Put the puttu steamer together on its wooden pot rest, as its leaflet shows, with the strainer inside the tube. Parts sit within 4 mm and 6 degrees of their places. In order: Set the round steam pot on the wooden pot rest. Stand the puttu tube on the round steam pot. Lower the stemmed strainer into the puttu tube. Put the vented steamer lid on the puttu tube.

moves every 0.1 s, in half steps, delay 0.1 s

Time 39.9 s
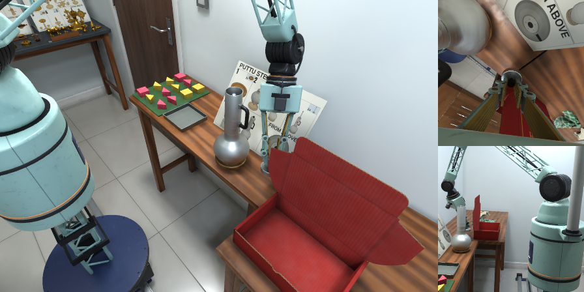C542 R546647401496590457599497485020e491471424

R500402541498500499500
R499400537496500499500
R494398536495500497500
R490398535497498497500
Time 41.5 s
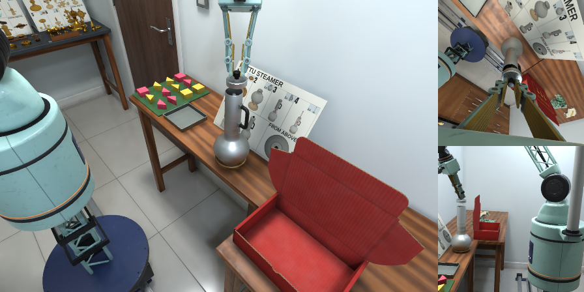C542 R514589434496590457599499487020e443428436

R500516500
hold
hold
hold
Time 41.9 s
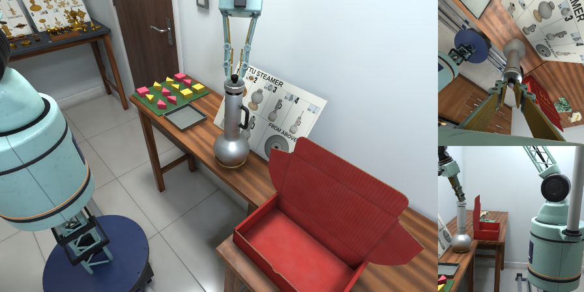C542 R514591434494590458599500487020e445429436

R500506500
R500512500
R500516502
R500518502
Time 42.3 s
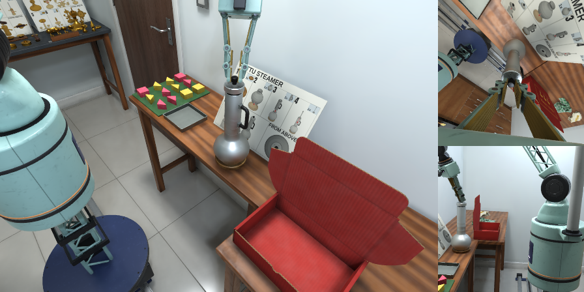C542 R514593434494590458599500487020e446430437

R500520500
R500520500
R500516500
R500512500
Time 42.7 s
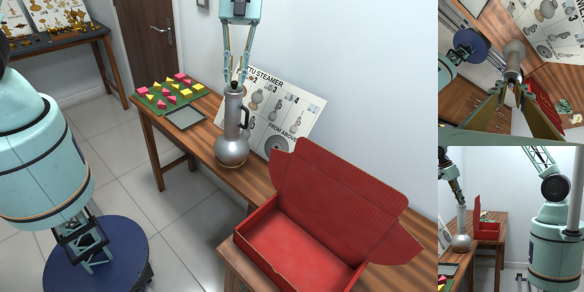C542 R514597434494590458599500487020e448432438

R500508500
hold
hold
R500502500500500500519
hold
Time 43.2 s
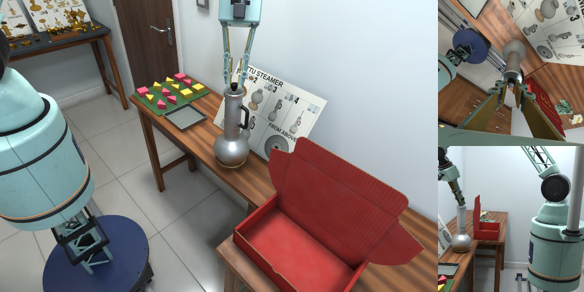C542 R514598434494590458599500487020e449432438

hold
hold
R500496500
R500488502
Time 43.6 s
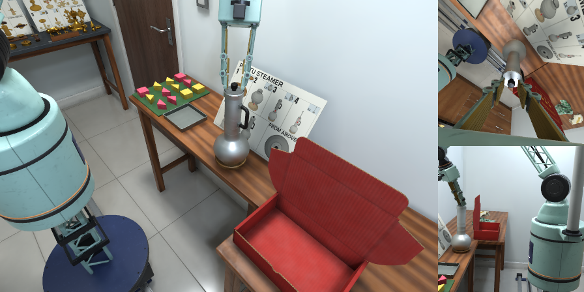C542 R514599434494590458599500487040e449432438

R499476506
R496454509
R490436509500500502540
R467430500500500502540
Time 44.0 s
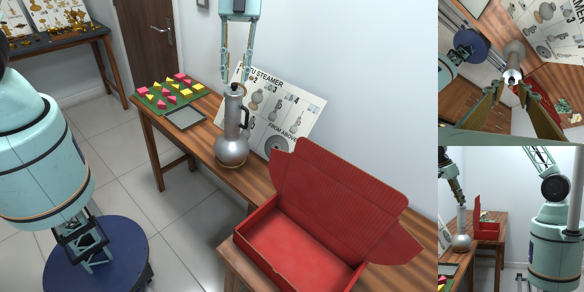C542 R514593435494590458599500487040e446430438

R442436489500502500540
R431444486500502500540
R435452485499500502540
R454468488
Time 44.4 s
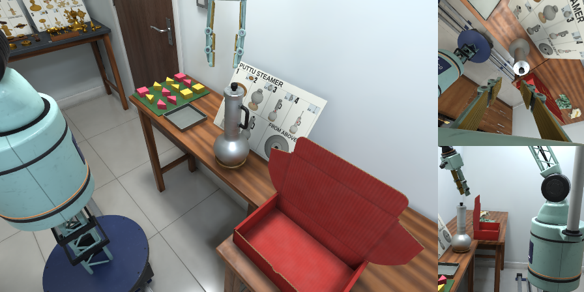C542 R502578434496591459599499487071e428418431

R471482492
R486494495
hold
R500500500
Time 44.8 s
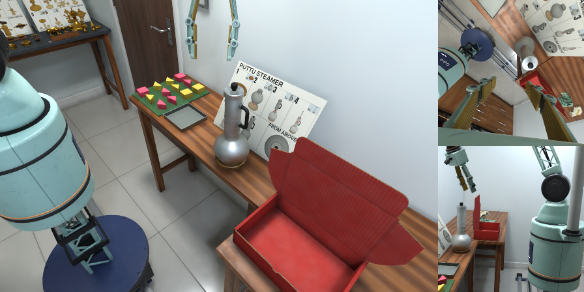C542 R496574432495591458599500487090e424416430

hold
hold
hold
hold
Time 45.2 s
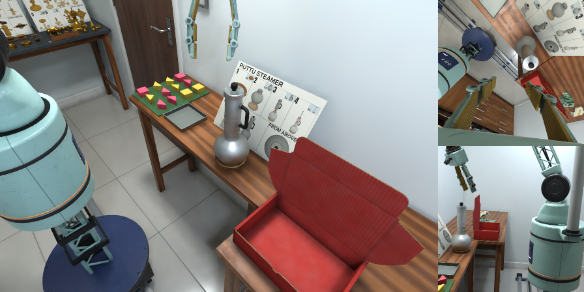C542 R496574432494590458599501487090e425416430

hold
hold
hold
hold
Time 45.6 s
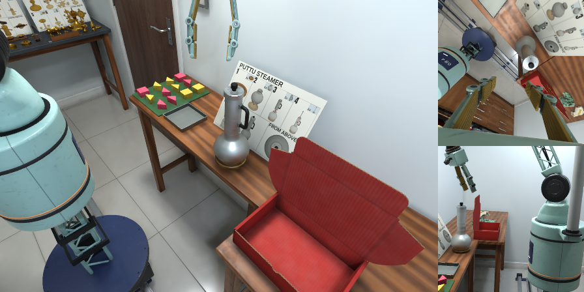C542 R496574432494590458599501487090e425416430

hold
hold
hold
hold
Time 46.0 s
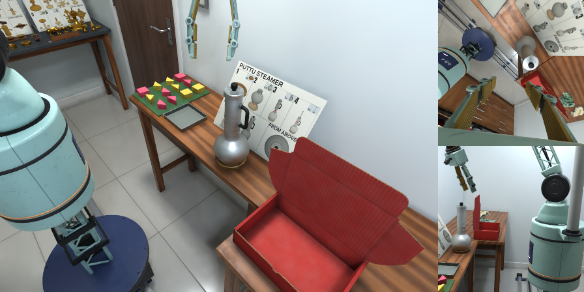C542 R496574432494590458599501487090e425416430

done
